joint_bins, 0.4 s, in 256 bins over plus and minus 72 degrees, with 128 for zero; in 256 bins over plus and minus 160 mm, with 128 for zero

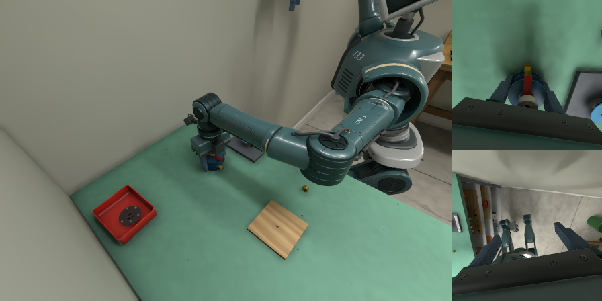R joints 157 33 -121 87 -38 105 -134, 373 -185 336, 0 0 -100, 0 -100 0, 110. L joints 98 70 -98 90 -87 90 -10, 463 434 12, 0 0 -100, -49 -87 0, 57. Torso joints 251. Base. Camera 231 841 521, 30 -65 -70, -92 -39 -3

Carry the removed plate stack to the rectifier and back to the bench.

128 128 128 128 128 128 128 255 130 128 129 128 129 131 128 108 128 128 128 128
